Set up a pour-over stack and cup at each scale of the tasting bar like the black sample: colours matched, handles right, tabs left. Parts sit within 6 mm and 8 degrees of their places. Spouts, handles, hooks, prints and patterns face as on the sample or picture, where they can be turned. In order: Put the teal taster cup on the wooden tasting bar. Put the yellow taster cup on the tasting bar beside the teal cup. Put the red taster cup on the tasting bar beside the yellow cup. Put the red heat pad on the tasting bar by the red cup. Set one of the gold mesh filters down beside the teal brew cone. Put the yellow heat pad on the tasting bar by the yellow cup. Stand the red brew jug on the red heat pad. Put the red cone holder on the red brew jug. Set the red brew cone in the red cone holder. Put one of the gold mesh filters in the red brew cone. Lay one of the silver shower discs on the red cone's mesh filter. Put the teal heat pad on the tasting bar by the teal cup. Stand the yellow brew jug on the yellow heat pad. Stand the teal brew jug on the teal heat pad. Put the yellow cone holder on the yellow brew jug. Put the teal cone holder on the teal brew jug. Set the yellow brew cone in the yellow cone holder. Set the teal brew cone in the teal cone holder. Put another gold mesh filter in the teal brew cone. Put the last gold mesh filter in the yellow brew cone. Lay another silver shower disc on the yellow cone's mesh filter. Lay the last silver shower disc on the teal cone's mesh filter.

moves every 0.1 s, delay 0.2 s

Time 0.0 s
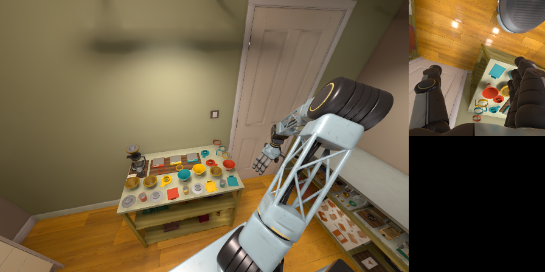C535 R611682415500600500412500453152t500408676i530590678m500590678r470590678e589537330

hold
B504500500
B516500500
B532500500
B546500500
B556500499
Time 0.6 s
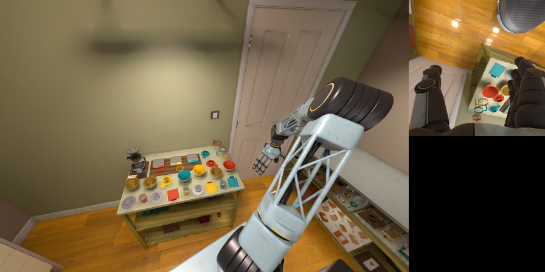C535 R611682416500600500412500453152t500408676i530590678m500590678r470590678e588537331

B560500499
B560500499
B554500500
B544500500
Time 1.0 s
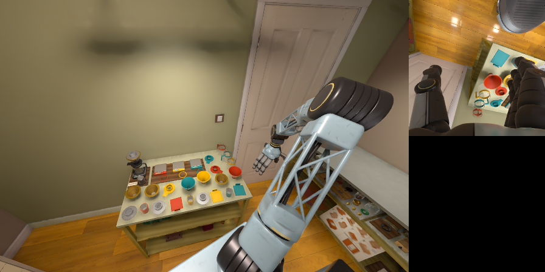C535 R611682415500600500412500453152t500408676i530590678m500590678r470590678e589537330

B530500500
hold
hold
hold
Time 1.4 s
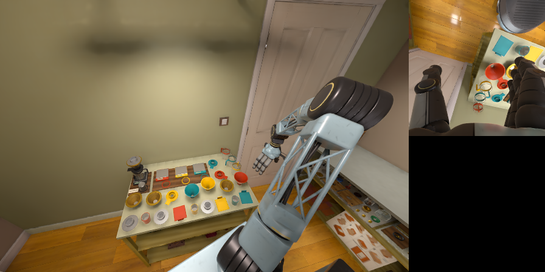C535 R611682415500600500412500453152t500408676i530590678m500590678r470590678e589537330

hold
hold
hold
hold
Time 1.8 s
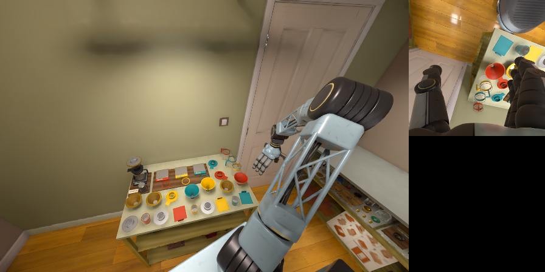C535 R611682415500600500412500453152t500408676i530590678m500590678r470590678e589537330

hold
hold
R490501494t500503500i500497500m500497500r500497500
R479504487t500507500i500493500m500493500r500493500
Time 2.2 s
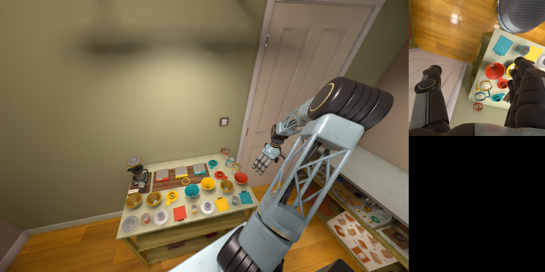C535 R611682415500600500412500453152t500408676i530590678m500590678r470590678e589537330

R467514481t500509500i500491500m500491500r500491500
R461525478t500510499i500490499m500490499r500490499
R460533477t500509499i500490499m500490499r500490499
R460535478t500508500i500490500m500490500r500490500
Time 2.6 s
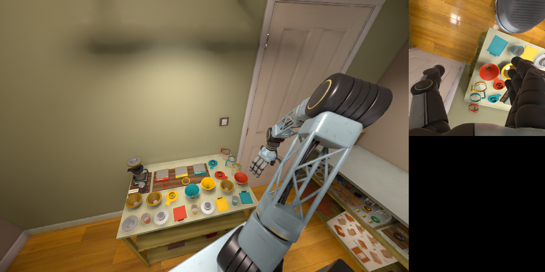C535 R600687409500600500412500453139t500417676i530580678m500580678r470580678e584534330

R460535477t500507500i500490500m500490500r500490500
R461536478t500507500i500489500m500489500r500489500
R462536478t500507500i500489500m500489500r500489500
R462537478t500508499i500489500m500489500r500489500
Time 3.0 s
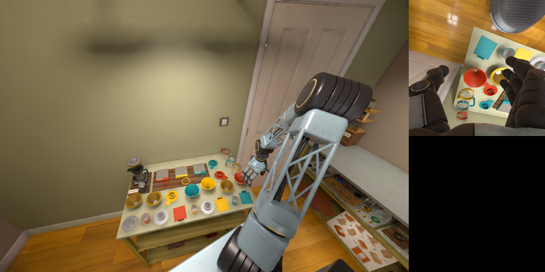C535 R583702399500600500412500453117t500426676i530567678m500567678r470567678e579535336

R462537478500501500500t500508499i500489500m500489500r500489500
R462537479t500509500i500488500m500488500r500488500
R464536480t500509500i500488500m500488500r500488500
R468534481t500510500i500495500m500495500r500495500
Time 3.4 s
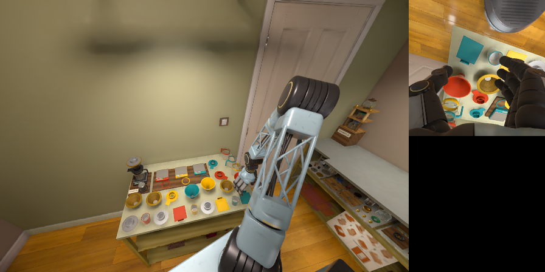C535 R568717391500600500411500454095t500435676i530553678m500553678r470553678e571539349

R475530485t500510500i500495500m500495500r500495500
R483524490t500510500i500496500m500496500r500496500
R491514495t500510500
Rt500502500i500498500m500498500r500498500
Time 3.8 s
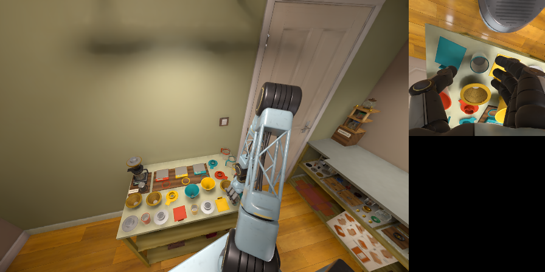C535 R557729384500600500411500454076t500446676i530546678m500546678r470546678e559546361

Rt500511499i500492499m500492499r500492499
Rt500502500i500499500m500499500r500499500
Rt500502500i500499500m500499500r500499500
R500505501t500501500i500503500m500503500r500503500
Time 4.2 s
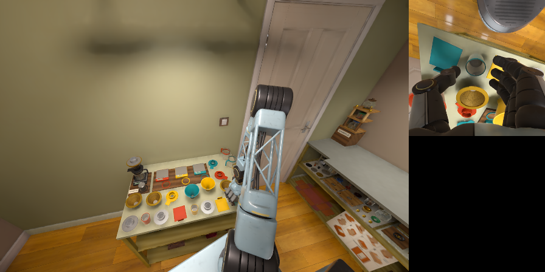C535 R556731384500600500411500454062t500454676i530540678m500540678r470540678e558547363

R501515503t500501500i500502500m500502500r500502500
R501522504
R501524503
R501518501
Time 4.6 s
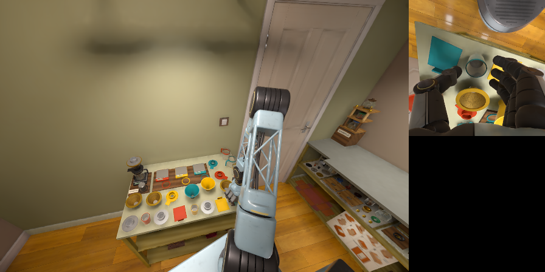C535 R557736385500600500411500454065t500454676i530543678m500543678r470543678e557552367

R500510500
hold
hold
hold
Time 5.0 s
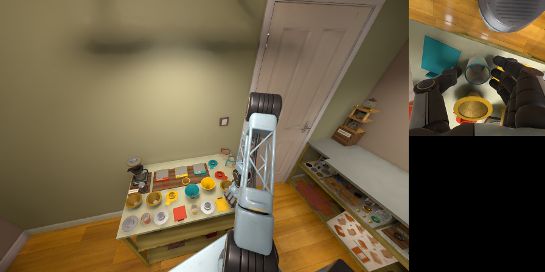C535 R557741385500600500411500454065t500454676i530543678m500543678r470543678e556556371

Rt500503500i500497500m500497500r500497500
Rt500507500i500494500m500494500r500494500
Rt500510500i500490500m500490500r500490500
Rt500511500i500490500m500490500r500490500
Rt500504499i500499500m500499500r500499500
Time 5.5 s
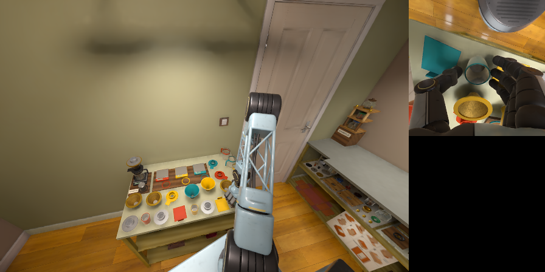C535 R557741385500600500411500454058t500458676i530539678m500539678r470539678e556556371

Rt500507498i500498499m500497499r500498499
Rt500511497i500496499m500494499r500496499
Rt500511497m500492498
R500493500t500511497i500494499m500489498r500494499
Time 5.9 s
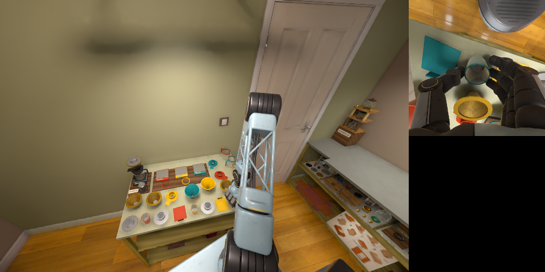C535 R557741385500600500411500454049t500464675i530534678m500536678r470534678e556556371

R499480501t500510498m500487498
R496466503i500497500r500497500
R492454508i500498500m500485497r500498500
R485452515t500510498i500498500r500498500
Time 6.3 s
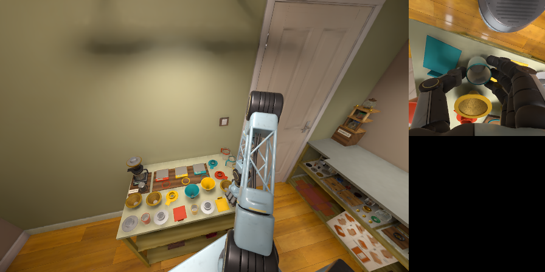C535 R557736385500600500411500454046t500468675i530527676m500537678r470527676e557550365

R477457524m500484497
R468469532
R463481538t500511498i500498500m500483497r500499500
R460491540
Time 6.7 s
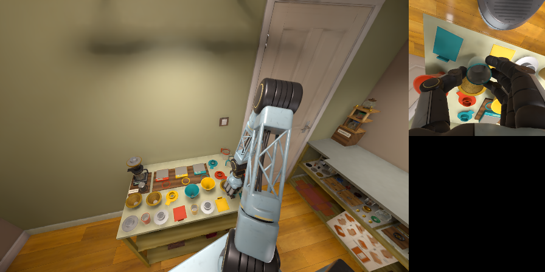C535 R550718393500600501411501454046t500468675i530526677m500537679r470525676e557539354

R459496540
R459497541t500508498i500499500m500487497
R459498541t500507498i500501500m500488497r500501500
R460497541t500505499m500489498r500502501
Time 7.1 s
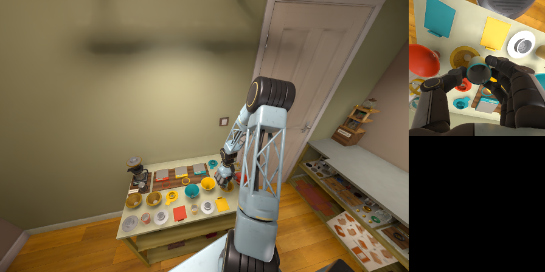C535 R533714409500600500411500454046t500468676i530525677m500537679r470525676e549542359

R460498540i500502500r500503501
R460497541t500504499
R459497540
R461503538t500505499m500487497
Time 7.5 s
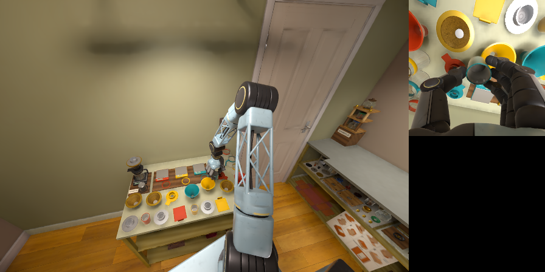C535 R517713425501600500411500454047t500467676i530527677m500537679r470527677e542548367

R467518533t500507498i500499500m500487497r500499500
R476535525t500508498m500487497
R486546515t500509498m500487497
R494546506i500499500r500499500
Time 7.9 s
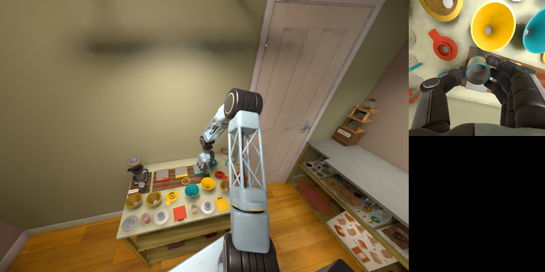C535 R502717440501600499411500454046t500466676i530527677m500536679r470527677e534559377

R499538502
R500525500t500508498m500488498
hold
R501502499t500506499i500501500m500489498r500501500
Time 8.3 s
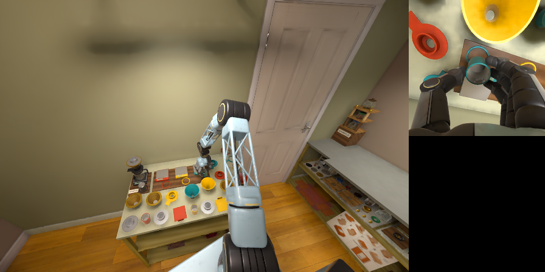C535 R500734443500600500411500454046t500467676i530526677m500536679r470526677e531571384

hold
hold
R504501495m500488497
R507501490
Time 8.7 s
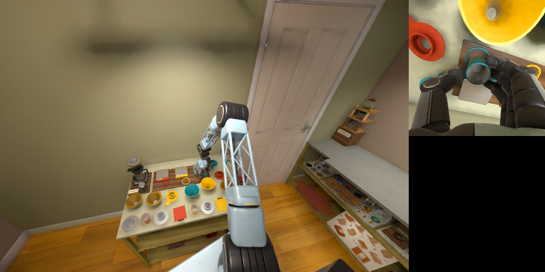C535 R500736443500600500411500454047t500466676i530527677m500536679r470527677e531571384

R506501491m500488497
R502500497
hold
hold
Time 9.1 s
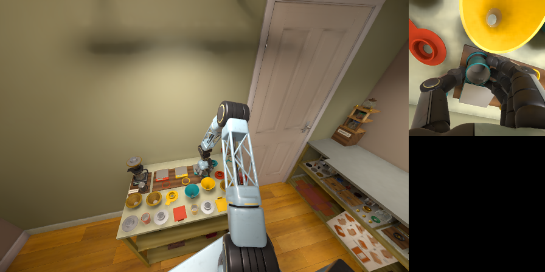C535 R502736440500600500411500454046t500466676i530527677m500536679r470527677e531570384

hold
R500501500
R500503500
R500505500
R499506500
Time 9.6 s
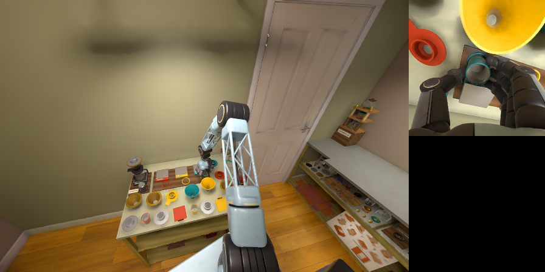C535 R502737440500600500411500454046t500466676i530527677m500536678r470527677e531570384

R499506499
R500499500
Rt500508498
R500500500
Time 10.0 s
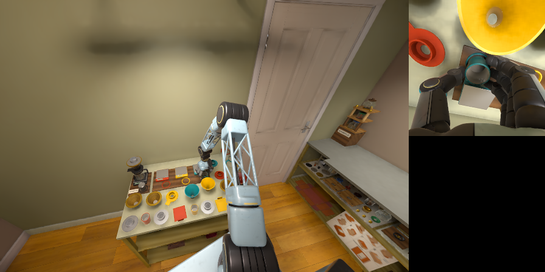C535 R501738440500600500411500454046t500466676i530527677m500535678r470527677e531571385

hold
hold
hold
Rt500507498m500489498
R500499500t500503499m500495499
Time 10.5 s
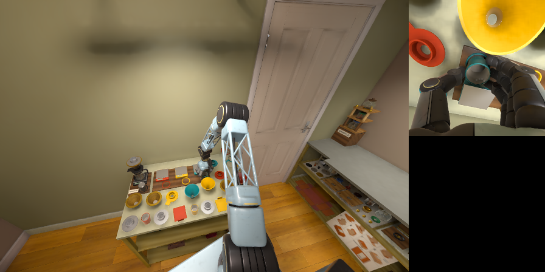C535 R501738440500600500411500454046t500466676i530527677m500536678r470527677e531571385

Rt500499500m500500501
Ri500501500m500501500r500501500
Rt500499500
R500497500t500499500i500502500m500501499r500502500
R500486500t500498500i500503500m500502500r500503500
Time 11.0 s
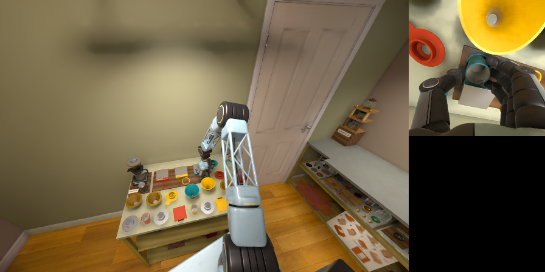C535 R501737440500600500411500454049t500464676i530527677m500537679r470527677e531571384

R500472499t500494500i500507500m500506500r500507500
R499458493t500492500i500512501m500508500r500512501
R497452485t500492500i500512501r500512501
R492458472m500503500
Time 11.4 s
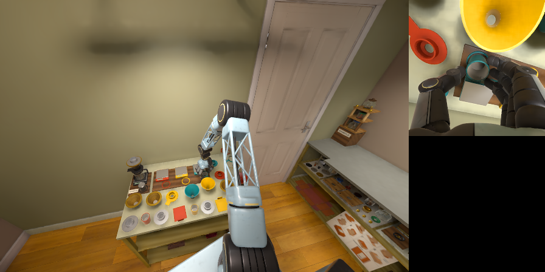C535 R501730440500600500411500454056t500461676i530532677m500541678r470532677e532564380

R489471459
R486488449i500502500m500499500r500502500
R485499445499500500500m500498500
R485506444
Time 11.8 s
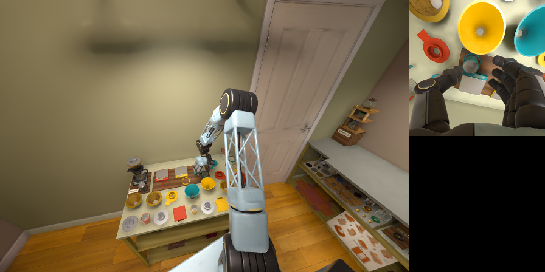C535 R498715427500600501411501454067t500455676i530542678m500545678r470542678e530549369

R485507445
R485508445
R485509445
R485511445
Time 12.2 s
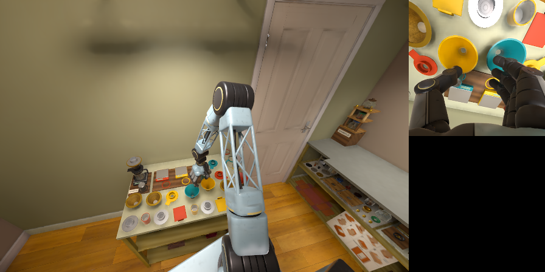C535 R492717405500600501411500454066t500455676i530543678m500544678r470543678e521543362

R486513445
R487515448
R487517453
R490519465
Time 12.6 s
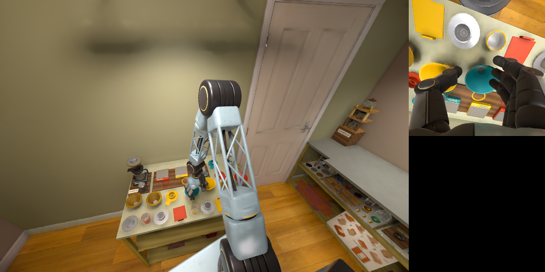C535 R486722382500600500411500454065t500455676i530543678m500544678r470543678e506542357

R494519478
R498513491
hold
hold
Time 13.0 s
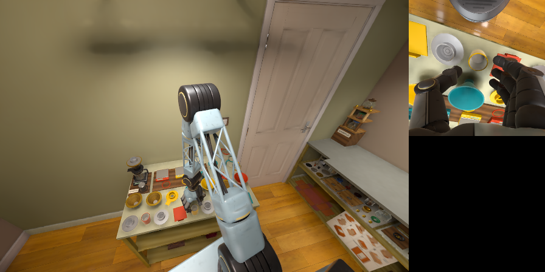C535 R483729370500600500411500454065t500455676i530543678m500544678r470543678e493546356

hold
hold
R502511499
R503521498
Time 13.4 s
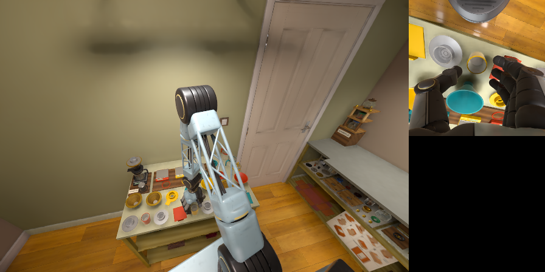C535 R483730369500600500411500454065t500455676i530543678m500544678r470543678e493546357

R502527498
R501522500
R501513500
hold
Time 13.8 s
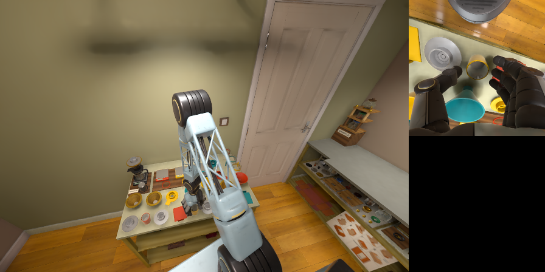C535 R484738369500600500411500454065t500455676i530543678m500544678r470543678e487554361

hold
hold
Rt500504500i500497500m500496500r500496500
Rt500507500i500493500m500493500r500493500
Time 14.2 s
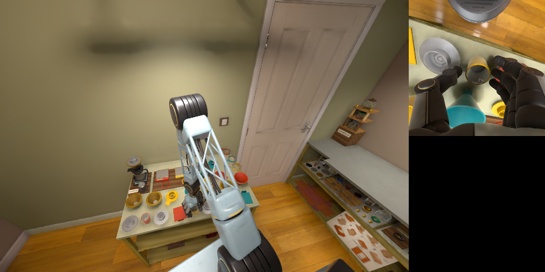C535 R484740369500600500411500454065t500455676i530543678m500544678r470543678e486555362

Rt500510500i500490500m500490500r500490500
Rt500507500i500490500m500489500r500495500
Rt500506500i500495500m500494500r500494500
Rt500502499i500501500m500499499r500499499
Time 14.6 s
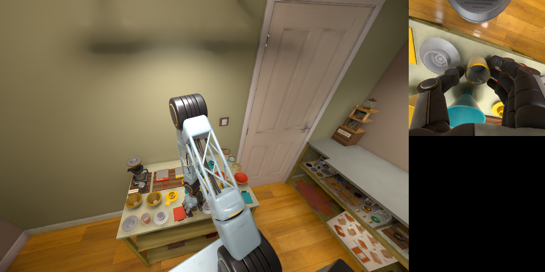C535 R484740369500600500411500454049t500462676i530534678m500535679r470534678e486555362

Rt500507498i500500499m500497499r500497499
Rt500511497i500497499m500494498r500496499
Rt500514497i500494499m500491498r500494499
R500500500t500512497m500490498
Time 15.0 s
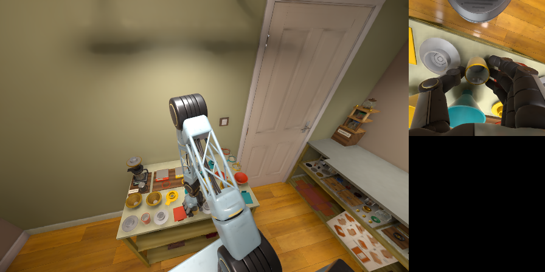C535 R484740369500600500411500454047t500465675i530532677m500536678r470531677e486555362

R500492500t500511497i500495499m500487497r500495499
R500478500t500511497m500485497
R499461502i500497500m500484497
R499449504r500498500
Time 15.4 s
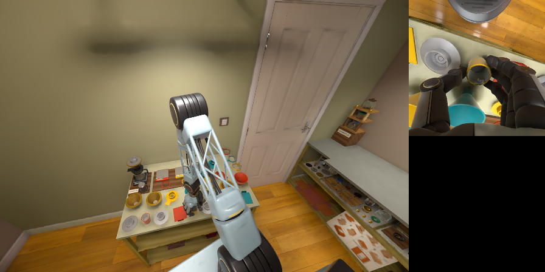C535 R484737369500600500411500454046t500468675i530526676m500537679r470525676e488552360

R497443508
R496442514t500509498m500485497
R492449524t500508498i500501500m500487498r500501500e544472477
R487460535t500507499m500488498e531486489
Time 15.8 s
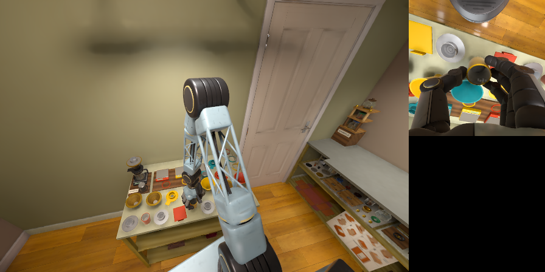C535 R483715372500600501411500454046t500468675i530525677m500538679r470524676e506535348

R482478546t500506499i500502500r500502500e517502507
R480497552m500487497e505516523
R480510555t500506499r500501501e497525533
R480515555e494529535
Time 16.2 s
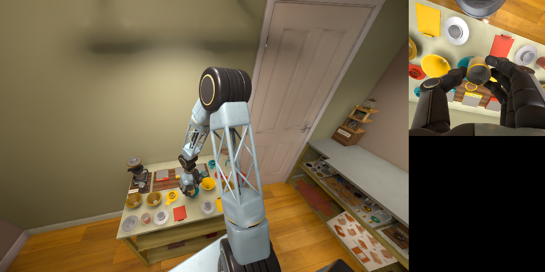C535 R476704389500600500411500454047t500467676i530526677m500537679r470525676e514533349

R480516554m500487497e492530534
R481519553e491532533
R481522552e490535533
R481527550m500489498e489538532
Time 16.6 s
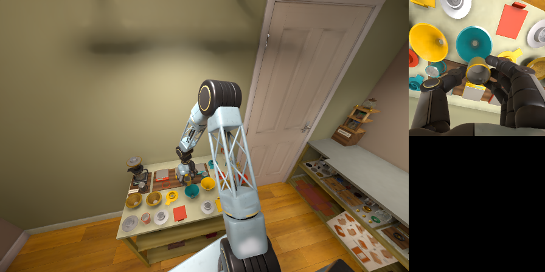C535 R468711411500600499411500454047t500467676i530526677m500537678r470526677e512546363

R483533544501500501500e487541531
R486539537i500501500
R490539527t500506499r500501500
R495534515
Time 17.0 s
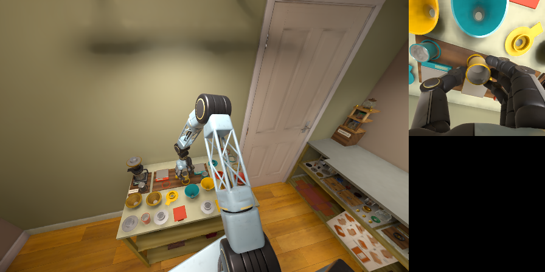C535 R461724429500600499411500454047t500467676i530527677m500537678r470526677e507563376

R498523506
R499511501
hold
Rt500508498i500499500m500488498r500499500
